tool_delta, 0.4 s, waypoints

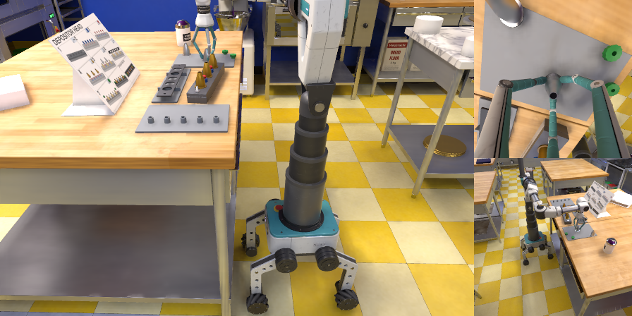R -156 512 1643, 0 100 0, 98 0 -20, 31, tips 0 -21 199, 19 11 199, -19 11 199. Base. Camera 1438, -1 56 83, 100 2 0

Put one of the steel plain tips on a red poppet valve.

R493501437500500500485t500509498i488494497m513492496 B500500500
